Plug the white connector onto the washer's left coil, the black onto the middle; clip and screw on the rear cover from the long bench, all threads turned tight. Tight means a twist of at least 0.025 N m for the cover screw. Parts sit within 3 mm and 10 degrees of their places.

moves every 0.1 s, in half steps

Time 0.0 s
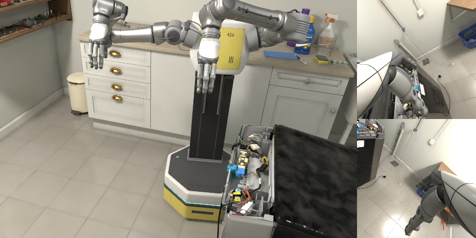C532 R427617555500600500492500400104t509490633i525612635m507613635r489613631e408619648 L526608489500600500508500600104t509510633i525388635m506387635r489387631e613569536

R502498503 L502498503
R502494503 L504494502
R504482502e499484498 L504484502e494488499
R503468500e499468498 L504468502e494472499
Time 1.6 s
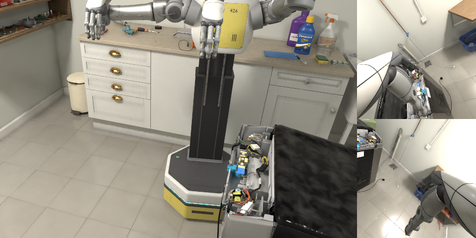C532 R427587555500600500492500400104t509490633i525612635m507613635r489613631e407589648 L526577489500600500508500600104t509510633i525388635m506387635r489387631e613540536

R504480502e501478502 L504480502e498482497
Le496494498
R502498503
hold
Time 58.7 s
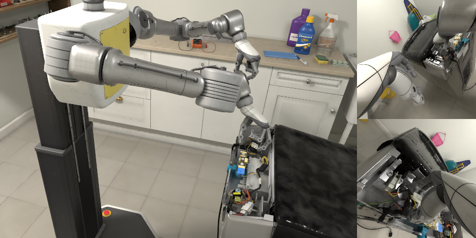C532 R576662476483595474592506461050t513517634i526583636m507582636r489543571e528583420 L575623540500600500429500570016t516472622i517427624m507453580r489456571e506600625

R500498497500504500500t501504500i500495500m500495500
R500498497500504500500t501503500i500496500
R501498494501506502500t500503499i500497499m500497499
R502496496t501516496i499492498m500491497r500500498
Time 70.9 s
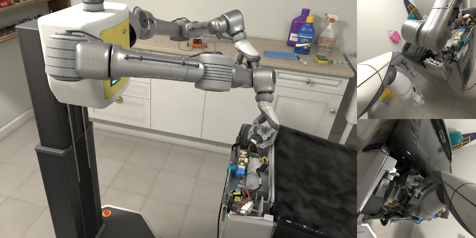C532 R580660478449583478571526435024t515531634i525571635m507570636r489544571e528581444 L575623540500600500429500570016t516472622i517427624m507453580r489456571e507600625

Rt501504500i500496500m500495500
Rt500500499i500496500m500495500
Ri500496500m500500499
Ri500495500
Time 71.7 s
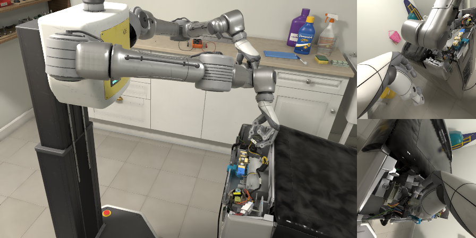C532 R580660478448583478571527435018t516532634i526566635m507566635r489544571e528581444 L575623540500600500429500570016t516472622i517427624m507453580r489456571e507600625

Rt504535486i497483493m499482492r500500497
Rt503528490i498486495m500486494r500500497
Rt503528490m499485494r500500497
Rt503529489i498485495m499484493r500500497
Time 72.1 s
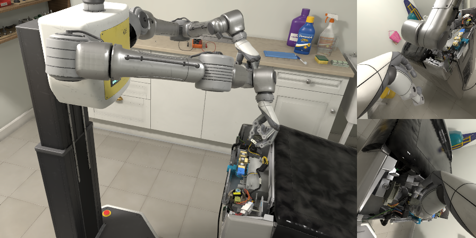C532 R580660478448583478571527435016t516533634i526566635m507565636r489544567e528581444 L575623540500600500429500570016t516472622i517427624m507453580r489456571e507600625

Rt503529489r500501497
Rt503530489i497484495r500501497
R492494499502498499500t503532488i497483494m499483492r500501497
R486492498502498496500t504536485i497481493m499481491r500501497
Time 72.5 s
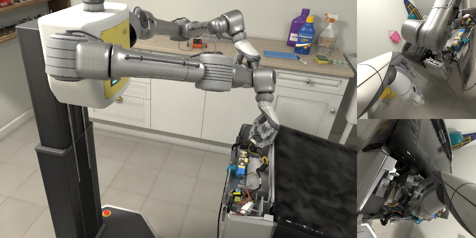C532 R580660478449583478571527435016t516534634i526566636m507566636r489545563e528581443 L575623540500600500429500570016t516472622i517427624m507453580r489456571e507600625

R482490495506494491500t505539482i496478491m498478489
R478490493511490485500t505541480i496476490m497476488r500501498
R477492492517488479500t505538482i496479491m495478489r500501499
R479494490520488476500t505540481i496478491m494478489e501478424
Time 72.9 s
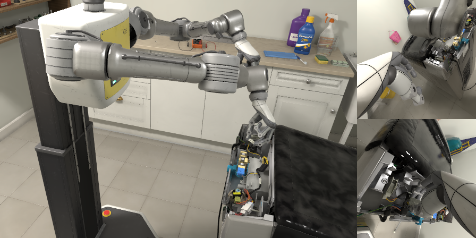C532 R577659477460589481578523442015t516533634i528564636m512565636r489546560e529576431 L575623540500600500429500570016t516472622i517427624m507453580r489456571e507600625

R481498491520486476500t506543480i493478491m493476488
R483498493520486476500t506543480
R480498492520486476500t506543479
R480498489520486476500t506544479i499476490
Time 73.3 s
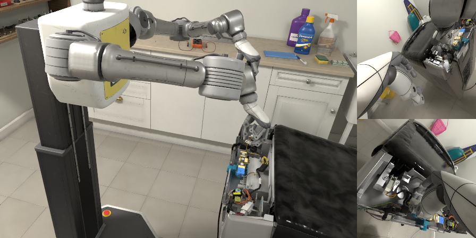C532 R574659476478597491587515453015t516532634i522564636m510564636r489547560e528574415 L575623540500600500429500570016t516472622i517427624m507453580r489456571e506600625

R480498489519486475500t506544479
R480498489520486473500t506544479m495477488
R479500490520486476500t506545479m494475488
R481502491520486476500t506546478i490480491e480520443
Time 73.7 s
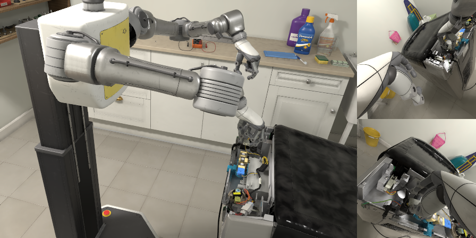C532 R571659475497600504593504464015t515532635i532561635m509565637r489547560e525576401 L575623540500600500429500570016t516472622i517427624m507453580r489456571e506600625

R484506491517488479500t506546479m496474487
R487510495513490484500t506547478m498474486
R490514497t506547478
R495514496t506545480i490482492m497476487
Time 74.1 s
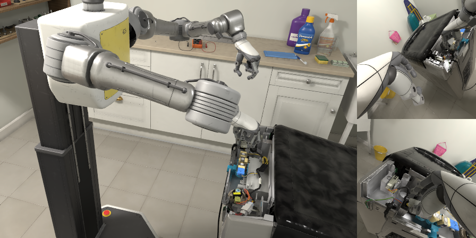C532 R569661474508599513596496471015t515531635i532560635m507564637r489547560e521581394 L575623540500600500429500570016t516472622i517427624m507453580r489456571e506600625

Rt505538486i491486495m498480490
R499500498502500499500t505537486
Rt505537486
Rt505537486i495482493
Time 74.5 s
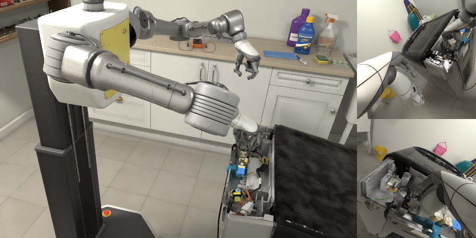C532 R570662474508599513596496471016t515531635i527563636m503563637r489547560e521582393 L575623540500600500429500570016t516472622i517427624m507453580r489456571e506600625

Rt505537486
Rt505537486e489542491
Rt505537486e476584483
Rt505539484i497481492m502481490e467604484
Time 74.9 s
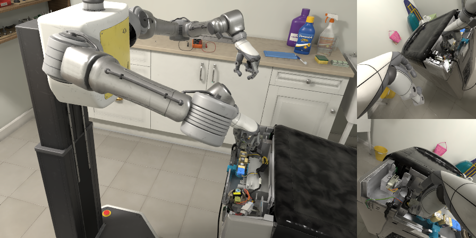C532 R570662474508599513596496471016t515531635i526563636m503562637r489547560e519590391 L575623540500600500429500570016t516472622i517427624m507453580r489456571e506600625

Rt506543482i496479491m502479489e463608492
Rt506546479i495477490m503477488e460608501
Rt507548477i494477489m504476487e456608511
Rt507548477m497475486e455604519
